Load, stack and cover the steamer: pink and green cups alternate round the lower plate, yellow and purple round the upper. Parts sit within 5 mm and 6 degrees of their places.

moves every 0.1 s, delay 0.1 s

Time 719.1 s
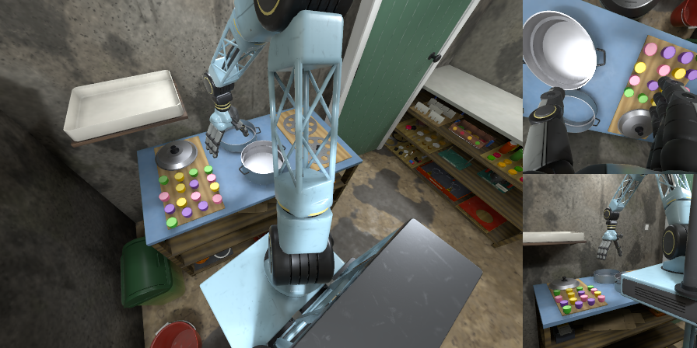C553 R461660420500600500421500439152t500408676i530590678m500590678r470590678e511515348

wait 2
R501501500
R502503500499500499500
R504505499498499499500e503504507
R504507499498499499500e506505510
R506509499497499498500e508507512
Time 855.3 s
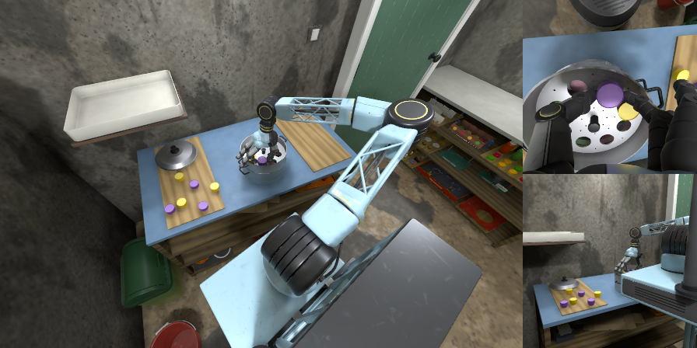C553 R498690420489599490404487474042t500466676i530610668m500531678r470613667e605598374

R500501500t500499500m500501500
Rt500498500m500501500
hold
hold
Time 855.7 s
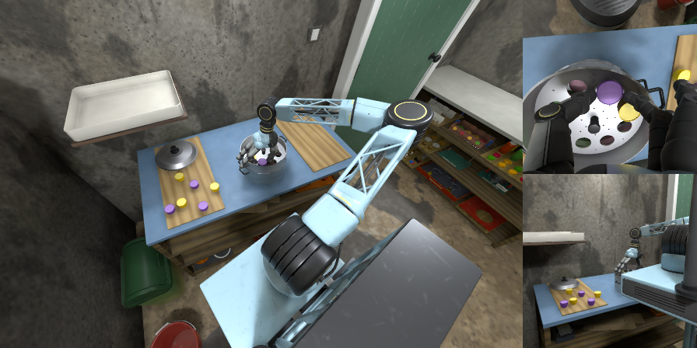C553 R498691420489599490404487474046t500464676i530610668m500533678r470612667e605599374

Ri500504497m500501500r500504497
R500494499i500509494r500508494
R500487499i500510493m500501500r500508493
R500474500i500509494m500501500r500506495e499486496
R497466499500499500500i500506495m500501500r500505496e500484495
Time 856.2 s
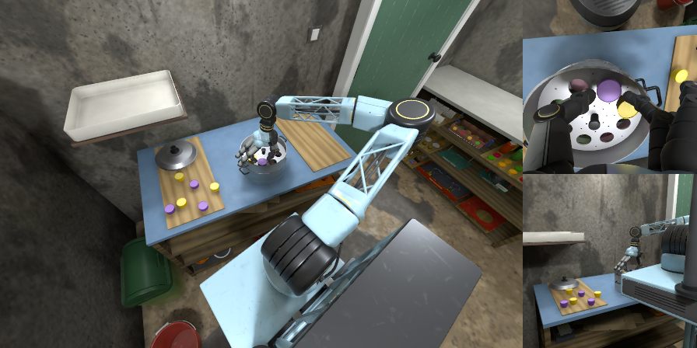C553 R498687420489599490404487474047t500463676i530619662m500534678r470617663e605597373

R489465495500497500500i500504496e493484501
R477471489500494500500t500498500m500502500r500505496e486486508
R463484483499491500500i500502498m500503500r500504496e477491518
R453496478499488500500t500498500e469497526
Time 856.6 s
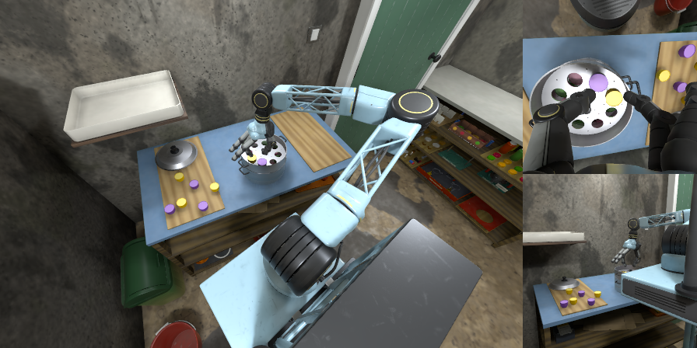C553 R492674417490599490406487468049t500463676i530623658m500535678r470622659e603590373

R448502476500486500500r500503497e464500530
R448503475500486500500r500504496e460502531
R448503475500487500500e459502530
R448505476500487500500e457504529
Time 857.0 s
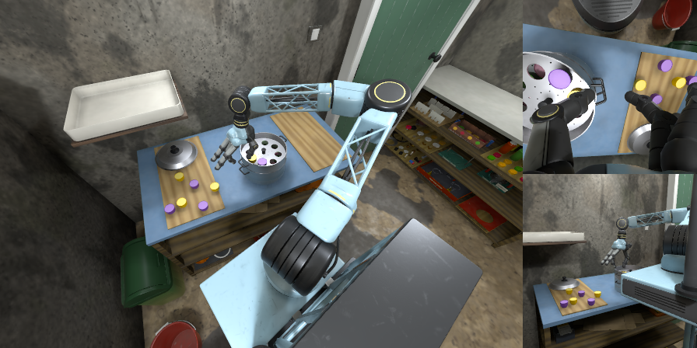C553 R471674407493599488414488451052t500462676i530625657m500537678r470621660e588590385

R449511479500488501500r500503497e455508528
R451519483500490501500e455513527
R457531490500493501500e457519525
R462540495500495500500r500503497e461526523
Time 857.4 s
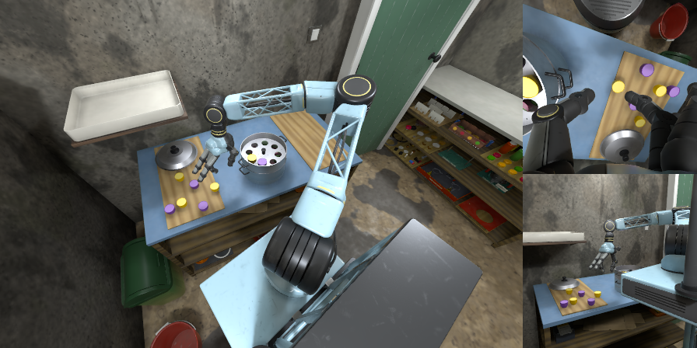C553 R450680399495599487423488438052t500461676i530625657m500537678r470621661e569592397

R468546500e466528519
R473548503e472528515
R478544504500500501500r500503497e478525511
R484536504e484522508
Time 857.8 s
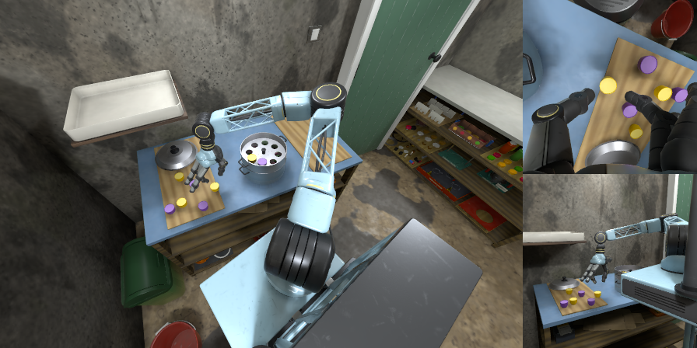C553 R437699399496599486425488435052t500461676i530625657m500537678r470620661e554603405

R491526503r500503497e491517505
R496516501r500503497
R499508500r500506494
R500504500
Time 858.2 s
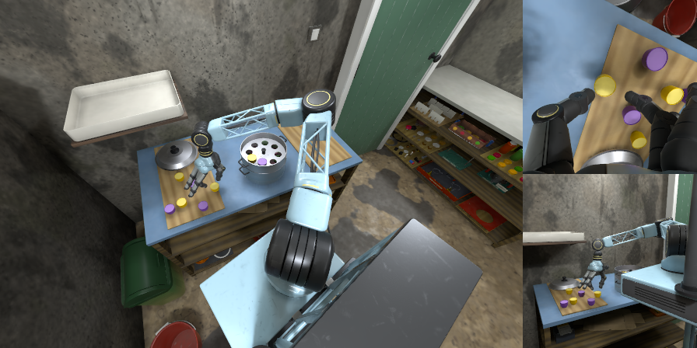C553 R433709400495599486425487435052t500461676i530625657m500537678r470618663e548610408

hold
hold
hold
R503505501
R505511501
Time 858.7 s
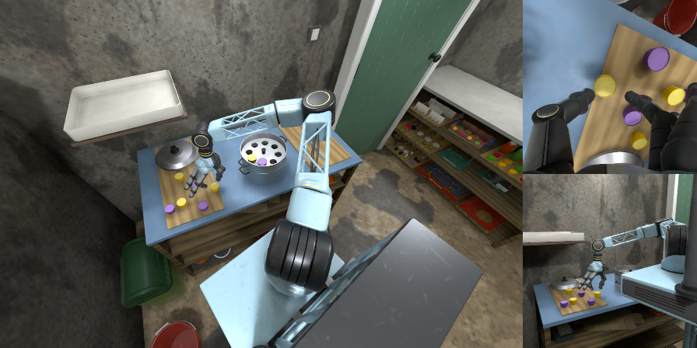C553 R433709400495599486425487435052t500461676i530625657m500537678r470619662e548610408

R504517500e504510500
R502519500t500501500m500498500e501513501
R501518500e500511501
R500512500t500503500i500496504m500495499r500503497e500507501
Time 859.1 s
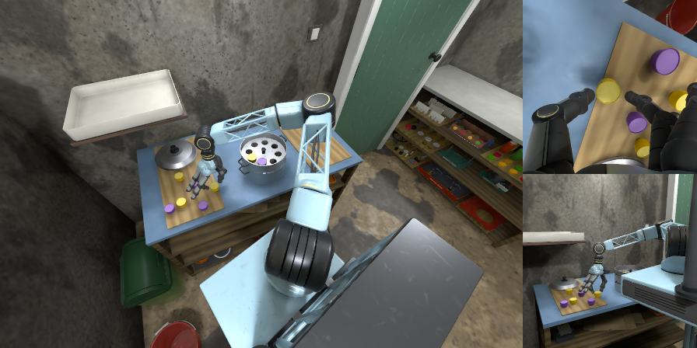C553 R435715400495599486425487435052t500462676i530625657m500537678r470619662e549613408

R500507500i500500501m500498500r500506495
R500502500i500499501m500496500r500505496
Rt500501500i500501499m500500501r500506494
Rt500502500m500497500r500503497
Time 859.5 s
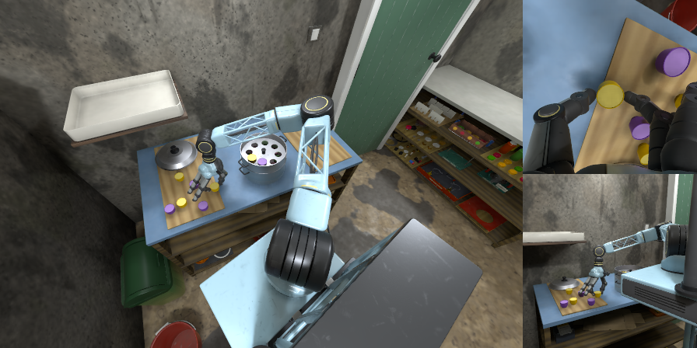C553 R435719400495599486425487436046t500464676i530624658m500533678r470621660e549616408

Rt500503500i500499500m500496499r500498501
Ri500503497m500497500r500502499
Rt500501500
R500499500t500502499i500504497m500496499r500498502
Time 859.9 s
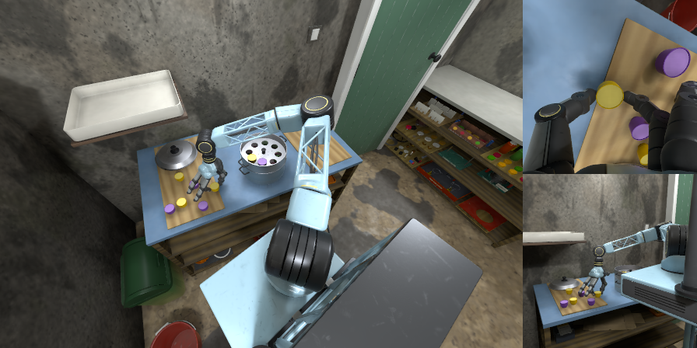C553 R435719400495599486425487435043t500465676i530618662m500532678r470622659e549616408

R500493500i500501499m500495499r500493506
R500485500t500503500i500499501m500495499
R503470500t500503500i500497502r500493505e506483497
R507459500i500496503r500495504e514477494
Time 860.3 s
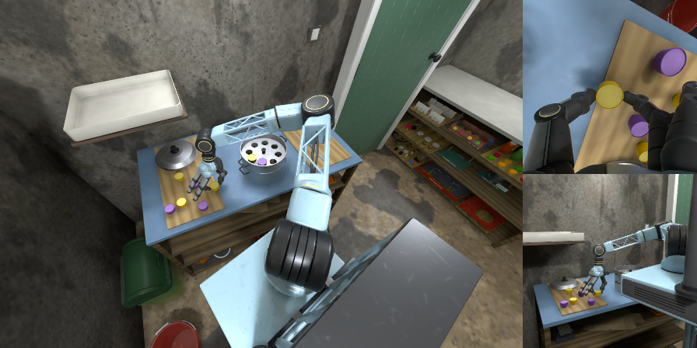C553 R435716400495599486425487435042t500465675i530620661m500531678r470619662e549614408

R520454501r500495504e526472489
R532455501i500495503r500495503e535473485
R540457502i500495503r500497502e542474481
R543460503i500495503e544476478
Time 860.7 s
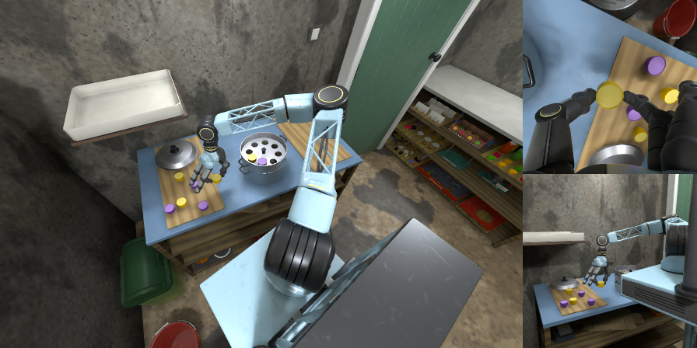C553 R443699400494599487425487435042t500465676i530616664m500531678r470613666e559603404

R545464505499498500500i500497502r500499500e545479475
R548467508499497500500e545483473
R551473512499495499500e543488473
R552479516500494499500e541493473
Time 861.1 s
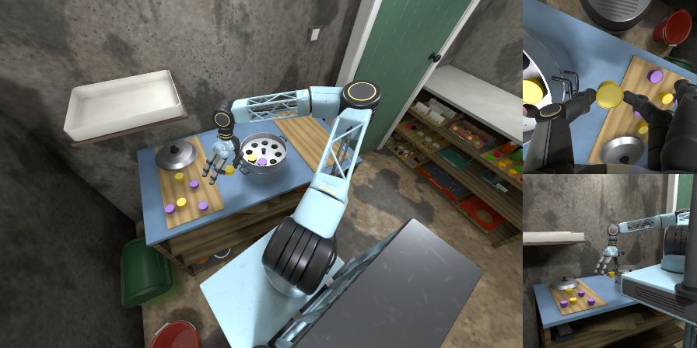C553 R461683402494599487426487434042t500465676i530611667m500531678r470610668e577595394

R553487520500492499500e538499474
R554494523499490499500e536503475
R554498525499489499500e531506477
R553499526500489499500e530506477
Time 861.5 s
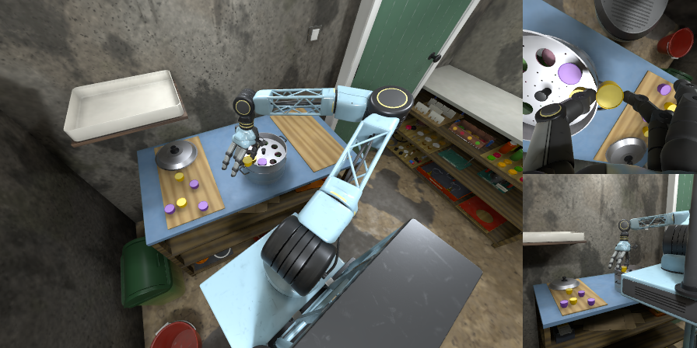C553 R483677410496599486434487426042t500465676i530610668m500531678r470610668e593594383

R552500526500489500500e526505478
R550503524500489500500e521505481
R539512519500492499500e516510487
R526520513501495499500e509512494
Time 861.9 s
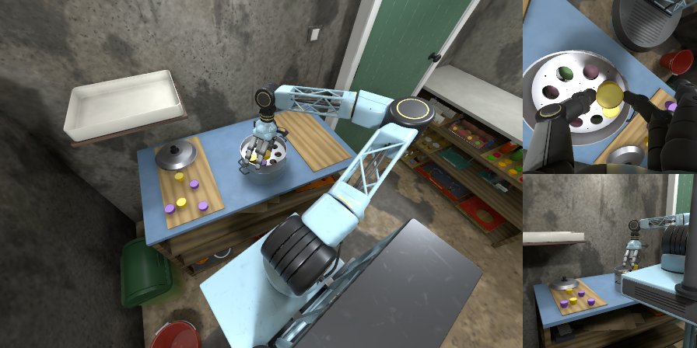C553 R504677420498599485447486417042t500465676i530610668m500531678r470610668e605597373

R512521507501497499500e504512499
R504515502
R500509500
hold
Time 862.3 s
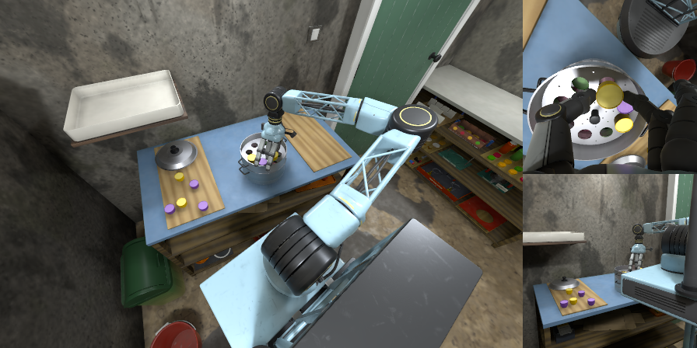C553 R511684424499599485451487414042t500465676i530610668m500531678r470610668e608602371

hold
R500500500
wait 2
R500503499
R501506499
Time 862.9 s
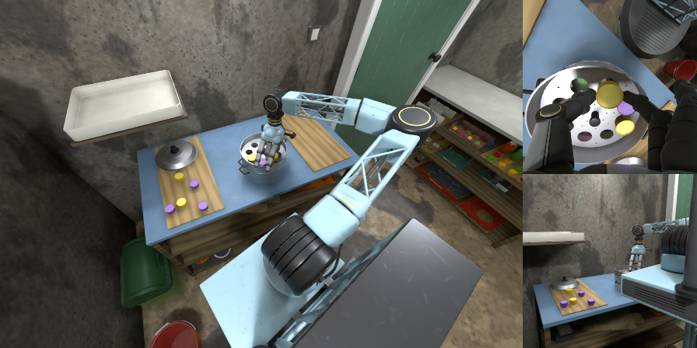C553 R511686424499599486451487414042t500465676i530610668m500531678r470610668e608602372

R501508500
R501508500m500497499
R500507500t500501500m500499500
R500506500t500499500m500501500e499506502
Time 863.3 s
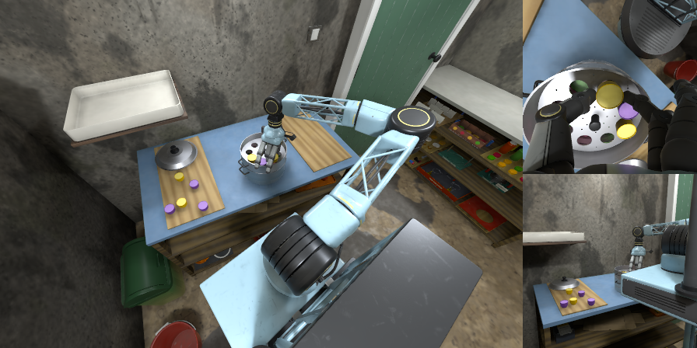C553 R512689424499599486451487414042t500465676i530610668m500531678r470610668e608603372

hold
R500502499t500499500m500501500
Rt500498500m500501500
Rt500498500m500502500
